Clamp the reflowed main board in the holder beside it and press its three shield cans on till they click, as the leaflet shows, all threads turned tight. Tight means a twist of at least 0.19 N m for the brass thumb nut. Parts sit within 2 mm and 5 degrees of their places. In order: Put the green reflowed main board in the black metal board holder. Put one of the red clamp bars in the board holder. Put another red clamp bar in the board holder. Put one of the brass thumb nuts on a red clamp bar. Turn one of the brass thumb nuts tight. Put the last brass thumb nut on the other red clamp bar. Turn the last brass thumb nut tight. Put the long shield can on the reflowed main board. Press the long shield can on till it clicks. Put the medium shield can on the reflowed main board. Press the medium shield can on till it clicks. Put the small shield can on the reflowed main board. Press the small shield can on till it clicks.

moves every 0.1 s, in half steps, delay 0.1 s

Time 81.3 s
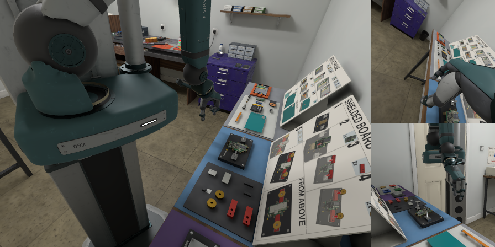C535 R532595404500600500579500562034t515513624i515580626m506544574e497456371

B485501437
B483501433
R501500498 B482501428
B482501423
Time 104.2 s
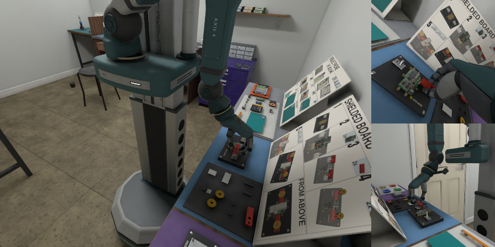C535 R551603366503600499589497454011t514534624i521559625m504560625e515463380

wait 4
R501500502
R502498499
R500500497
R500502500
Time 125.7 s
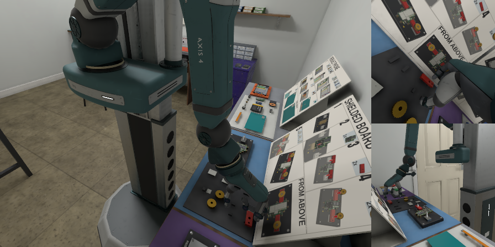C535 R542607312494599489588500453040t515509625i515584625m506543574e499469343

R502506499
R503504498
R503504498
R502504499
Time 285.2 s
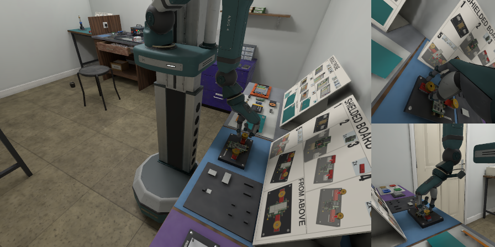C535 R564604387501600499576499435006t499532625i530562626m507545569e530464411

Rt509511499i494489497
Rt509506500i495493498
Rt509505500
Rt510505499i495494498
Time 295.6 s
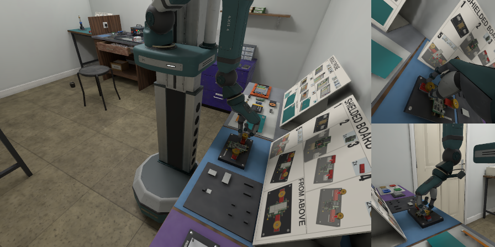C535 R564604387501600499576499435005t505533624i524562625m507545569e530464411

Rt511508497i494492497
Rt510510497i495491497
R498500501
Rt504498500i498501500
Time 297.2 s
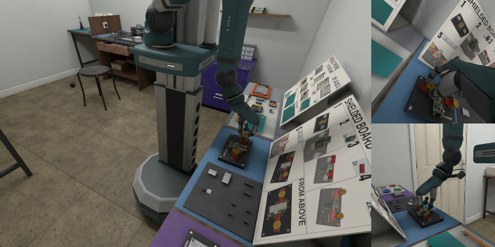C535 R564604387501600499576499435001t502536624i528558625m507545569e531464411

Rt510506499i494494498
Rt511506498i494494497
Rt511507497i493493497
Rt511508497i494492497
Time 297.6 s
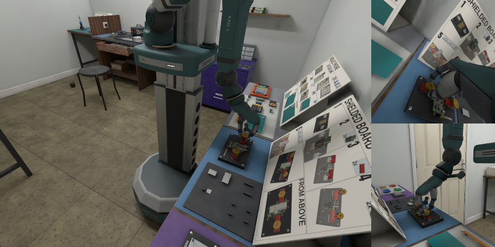C535 R564604387501600499576499435006t507533625i523563626m507545569e531464411

Rt510509497i495491497
Rt508510497
Rt504499500i497501500
Rt503496500i499503500
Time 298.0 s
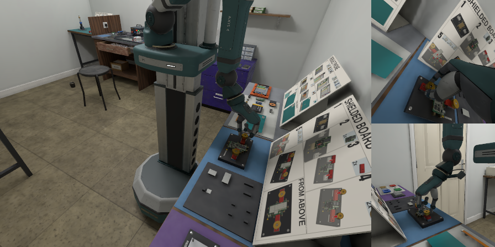C535 R564604387501600499576499435009t514531624i516565625m507545569e531464411

Rt502495500i499504500
Rt498496500i502503500
Rt491499500i508500500
Rt485504500i514496500
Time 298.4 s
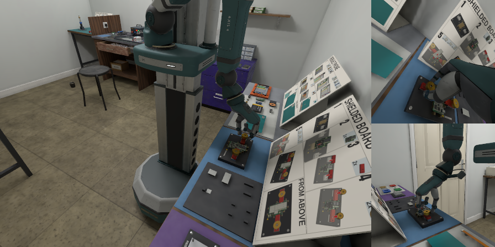C535 R564604387501600499576499435016t516526624i515569626m507545569e531464411

Rt484508500i514493500
Rt491509499i508492499
Rt500510499i500491498
Rt507511499i495489498
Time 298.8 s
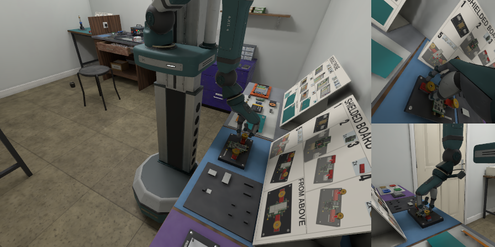C535 R564604387501600499576499435007t499532625i531563626m507545569e531464411

Rt509510499i494490497
Rt509506500i495493498
Ri495494498
Rt510505499i495494498
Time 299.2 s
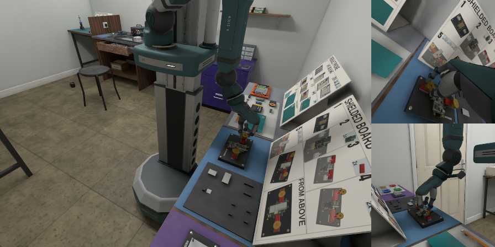C535 R564604387501600499576499435001t502536624i527559625m507545569e531464411

Rt511505498i494494497
Rt512506498i494494497
Rt512507497i494493497
Rt511509497i494491497
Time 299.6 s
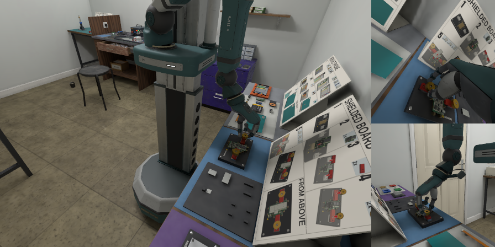C535 R564604387501600499576499435007t508532625i522563626m507545569e531464411

Rt510510497
Ri498490497
Rt503498500i499502500
Rt502495500i499504500
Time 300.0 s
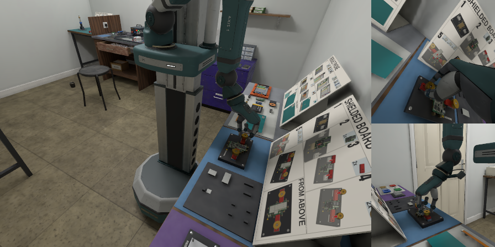C535 R564604387501600499576499435009t515531625i515565626m507545569e531464411

Rt500495500i500504500
Rt494497500i505502500
Rt487502500i512498500
Rt484506500i515494500
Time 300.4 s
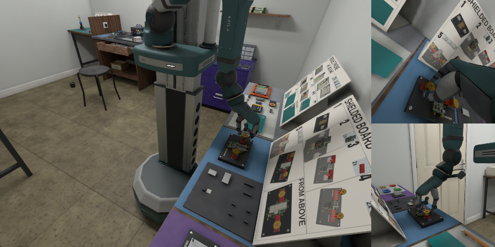C535 R564604387501600499576499435016t513526625i518569626m507545569e531464411

Rt488508499i511492499
Rt496509499i503491499
Rt504510499i496490498
Rt509511499i494489497
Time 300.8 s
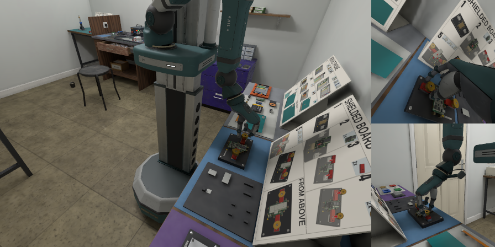C535 R564604387501600499576499435003t500535624i530560625m507545569e531464411

Rt509506500i495493498
Rt509505500
Rt510505499i495494498
Rt510506498i494494497
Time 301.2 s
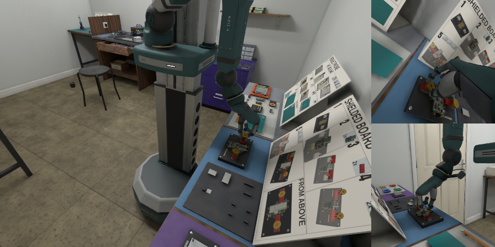C535 R564604387501600499576499435001t502536624i528559625m507545569e531464411

Rt511506498i494494497
Rt511507498i493493497
Rt511508497i494492497
Rt510509497i495491497
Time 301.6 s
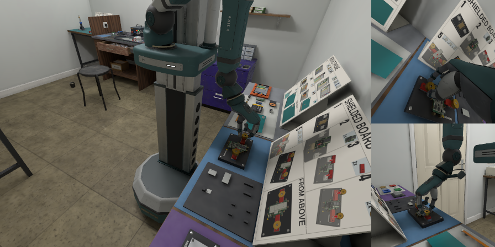C535 R564604387501600499576499435008t509532625i520564626m507545569e531464411

Rt508510497
Rt504499500i498501500
Rt502496500i498504500
Rt501495500i499504500
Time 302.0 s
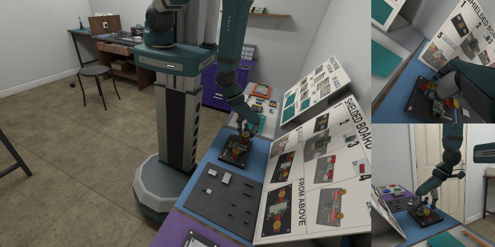C535 R564604387501600499576499435011t515530625i515566626m507545569e531464411

Rt497496500i503502500
Rt490500500i510499500
Rt484505500i514495500
Rt485508500i513493500
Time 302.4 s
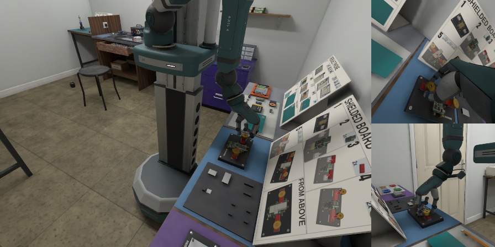C535 R564604387501600499576499435015t510527625i521568626m507545569e531464411

Rt493508499i507492499
Rt502510499i499491498
Rt508511499i494489498
Rt510507500i494492498
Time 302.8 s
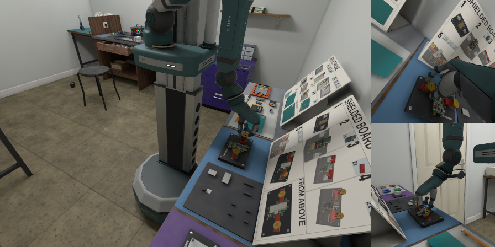C535 R564604387501600499576499435001t501536624i529559625m507545569e531464411

hold
Rt509505499i495494497
Rt510506498i495494497
Rt510506498i494494497
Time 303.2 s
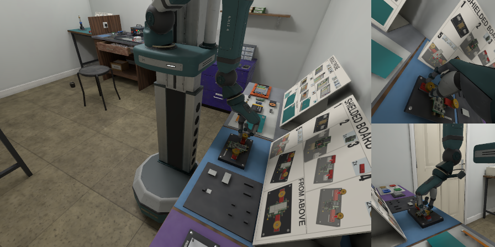C535 R564604387501600499576499435003t503535625i526560625m507545569e531464411

Rt511507497i494493497
Rt511508497i494492497
Rt511509497i495491497
Rt509510497i496490497
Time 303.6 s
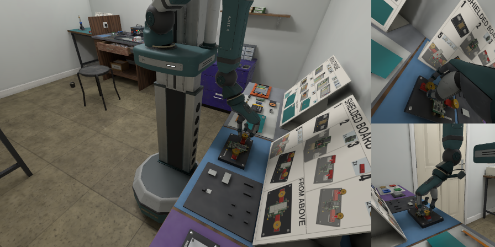C535 R564604387501600499576499435008t509532624i520564626m507545569e531464411

Rt505499500i497500500
Rt503497500i498502500
Rt502495500i499504500
Rt499496500i501503500
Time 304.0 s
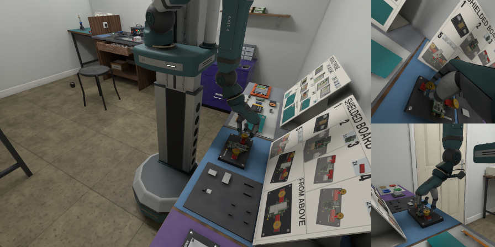C535 R564604387501600499576499435011t516529624i515567626m507545569e531464411

Rt492498500i507501500
Rt486503500i513497500
Rt484507500i514493500
Rt490508499i510492499
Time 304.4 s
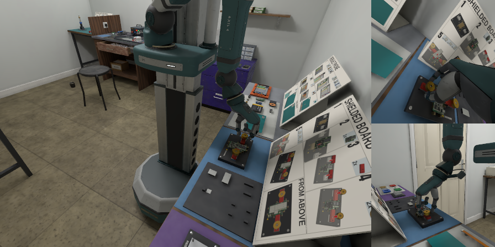C535 R564604387501600499576499435014t506527625i524567626m507545569e531464411

Rt498509499i502492498
Rt506511499i496490498
Rt509511499i494489498
Rt509506500i495493499
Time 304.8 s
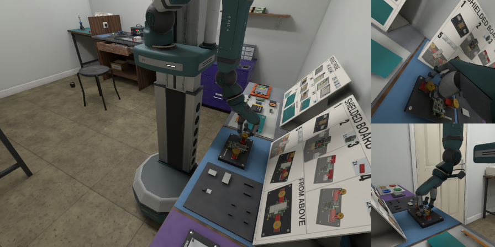C535 R564604387501600499576499435001t501536624i529559624m507545569e531464411

R500502500i495494498
Rt510505499i495494497
Rt510506498i494494497
Rt511507498i494494497
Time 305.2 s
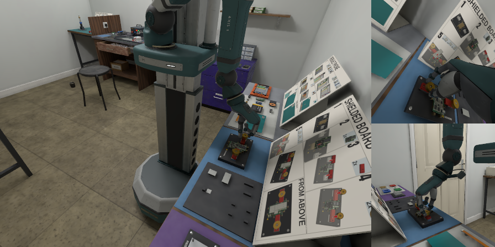C535 R564604387501600499576499435003t503535625i526560626m507545569e531464411

Rt511507497i493493497
Rt511509497i494492497
Rt510510497
Rt508510497i498490497
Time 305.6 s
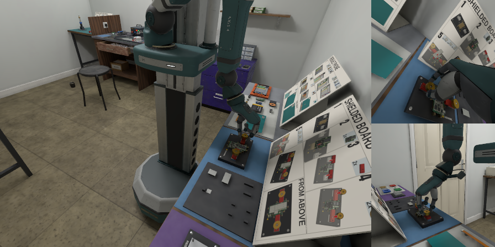C535 R565604387501600499576499435009t512531624i517564626m507545569e531465411

Rt504498500i498501500
Rt502495500i498504500
Rt501495500i499504500
Rt495497500i504503500
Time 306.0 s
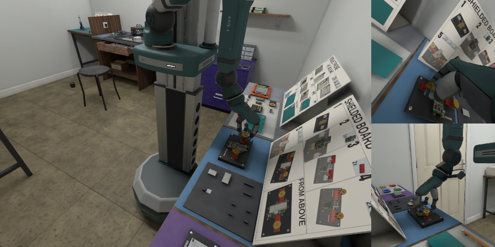C535 R564604387501600499576499435012t516529624i515567626m507545569e531465411

Rt489501500i511499500
Rt484506500i515495500
Rt486508500i513493500
Rt494509499i505492499
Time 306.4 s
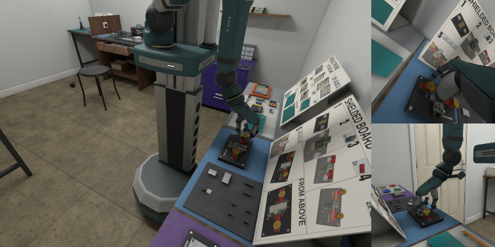C535 R564604387501600499576499435012t503529625i527566626m507545569e531465411

Rt504510499i498490498
Rt509511498i494488497
Rt510506500i495492498
Ri495494498
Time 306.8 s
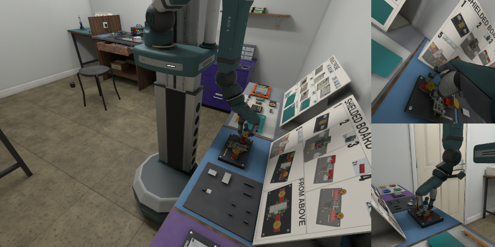C535 R564604387501600499576499435000t501537624i529558625m507545569e531465411

Rt510505500i495494498
Rt510506498i494494497
Rt511506498i494494497
Rt511507497i493493497
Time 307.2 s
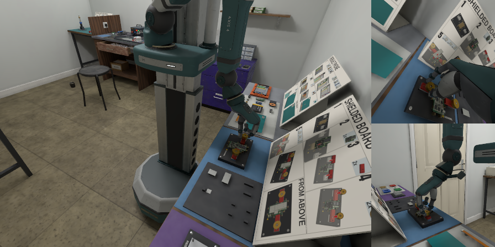C535 R564604387501600499576499435004t504534625i526561626m507545569e531465411

Rt511508497i494492497
Rt511509497i495491497
hold
Rt505499500i498501500
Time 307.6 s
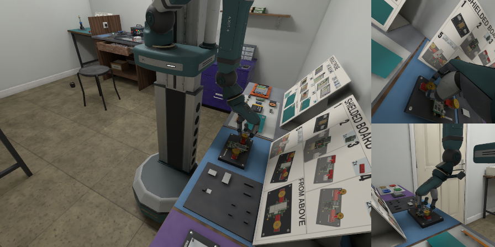C535 R565604387501600499576499435009t512531624i517565625m507545569e531465411

Rt503497500i499503500
Rt502495500i499504500
Rt497496500i501503500
Rt490499500i508500500
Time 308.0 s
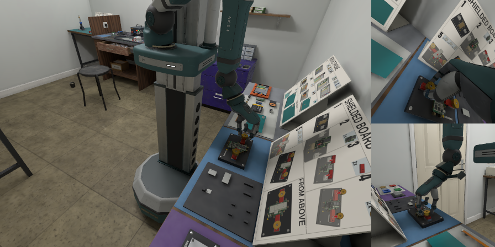C535 R564604387501600499576499435015t517527624i515568625m507545569e531465411

Rt485504500i514496500
Rt485508500i514493500
Rt491508499i508492499
Rt500510499i500491498
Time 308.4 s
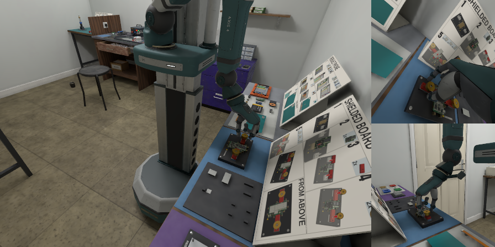C535 R564604387501600499576499435011t502529625i528566626m507545569e531465411

Rt507511499i495490498
Rt509510499i494490498
Rt509506500i495494499
Rt510505500i496494498
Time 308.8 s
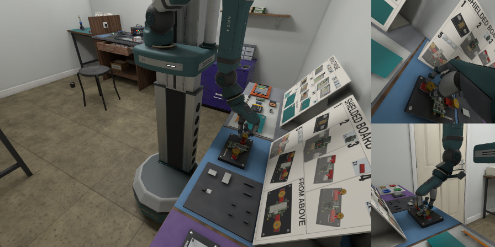C535 R564604387501600499576499435000t501537624i528559625m507545569e531465411

Rt510505499i495494497
Rt511506498i495494497
Rt511507498i494494497
Rt512508497i494493497
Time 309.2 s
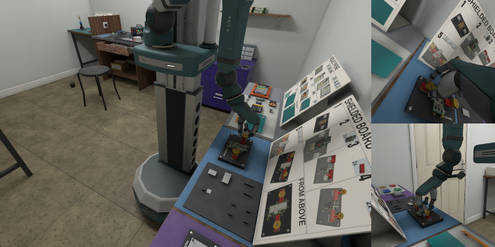C535 R564604387501600499576499435005t505534625i525561626m507545569e531465411

Rt511509497i494492497
Rt510509497
Rt508510497i498490497
Rt503498500i498502500
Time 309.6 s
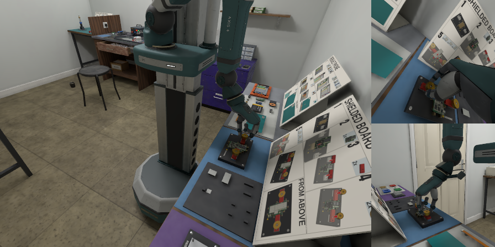C535 R564604387501600499576499435009t513531625i517565625m507545569e531465411

Rt502495500i498505500
Rt500495500i499504500
Rt494497500i505502500
Rt487502500i512498500
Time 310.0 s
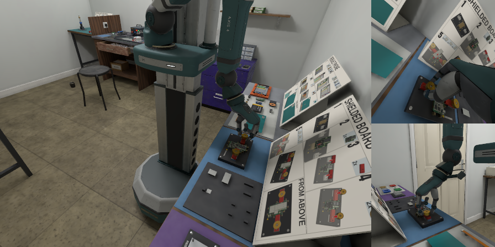C535 R564604387501600499576499435016t516526625i515569625m507545569e531465411

Rt484506500i515494500
Rt488508499i511492499
Rt497509499i504491499
Rt505511499i497490498
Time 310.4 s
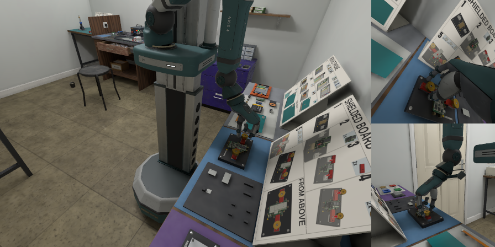C535 R564604387501600499576499435007t499532624i530563625m507545569e531465411

Rt509511499i494489498
Rt509506500i495493498
Rt509505500i495494498
Rt510505499
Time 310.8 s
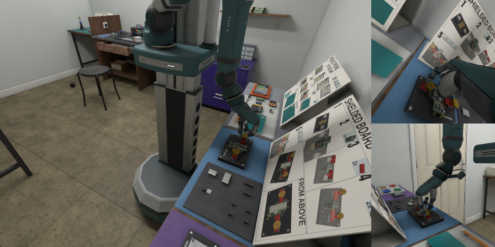C535 R564604387501600499576499435001t502536624i528559625m507545569e531465411

Rt510506498i494494497
Rt511507498i494494497
Rt511507497i493493497
Rt511508497i494492497
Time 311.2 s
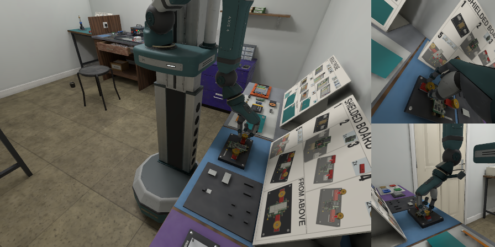C535 R564604387501600499576499435006t507532625i523563625m507545569e531465411

Rt510509497i495491497
Rt508510497
Rt504499500i498501500
Rt502496500i499504500
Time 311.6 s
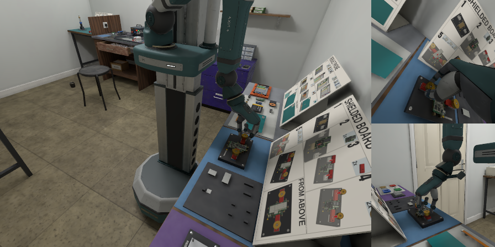C535 R564604387501600499576499435009t514531624i516565625m507545569e531465411

Rt501495500i499504500
Rt497496500i503503500
Rt489500500i509500500
Rt484505500i514495500
